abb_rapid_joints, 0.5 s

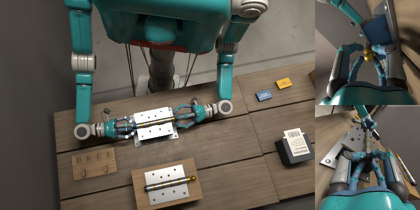R joints 27 6 -7 47 92 -95 -19, 397 -60 932, -27 96 -10, 96 27 -1, 16, tips 0 -14 122, 15 0 121, 0 15 122, -15 0 122. L joints -14 1 2 90 95 -75 -86, 324 116 933, 37 -93 0, -28 -11 -96, 30, tips 0 22 123, 22 0 123, 0 -22 123, -24 0 123. Torso joints 620. Base. Camera 619 85 1943, -32 -6 -95, -17 99 0
T_ROB_R: MoveAbsJ [26.7,5.8,-6.9,46.8,92.2,-95.5,-18.7], vmax, fine, tool0;
T_ROB_R: g_MoveTo 16.2;
T_ROB_R: Set_thumb [0.0,-14.4,121.5];
T_ROB_R: Set_index [14.9,0.0,121.5];
T_ROB_R: Set_middle [0.0,15.2,121.6];
T_ROB_R: Set_ring [-14.9,0.0,121.6];
T_ROB_L: MoveAbsJ [-13.6,0.6,1.7,89.8,95.0,-74.8,-86.4], vmax, fine, tool0;
T_ROB_L: g_MoveTo 30.3;
T_ROB_L: Set_thumb [0.0,22.2,122.8];
T_ROB_L: Set_index [21.5,0.0,122.5];
T_ROB_L: Set_middle [0.0,-21.5,122.5];
T_ROB_L: Set_ring [-23.7,0.0,122.8];
Set_torso [619.9];
Set_base [0.0,0.0,0.0];

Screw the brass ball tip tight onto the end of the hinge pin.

T_ROB_R: MoveAbsJ [26.5,5.6,-7.0,47.2,92.1,-95.2,-18.5], vmax, fine, tool0;
T_ROB_R: g_MoveTo 1.5;
T_ROB_R: Set_thumb [0.0,7.6,107.6];
T_ROB_R: Set_index [-14.2,-1.0,101.5];
T_ROB_R: Set_middle [-1.0,-17.8,95.6];
T_ROB_R: Set_ring [16.1,-1.0,97.6];
T_ROB_L: MoveAbsJ [-13.5,1.8,1.0,89.6,96.4,-74.2,-55.2], vmax, fine, tool0;
T_ROB_L: g_MoveTo 32.7;
T_ROB_L: Set_thumb [0.0,22.3,123.1];
T_ROB_L: Set_index [23.2,0.0,123.0];
T_ROB_L: Set_middle [0.0,-23.2,122.6];
T_ROB_L: Set_ring [-23.7,0.0,123.6];
Set_base [0.1,0.0,0.0];
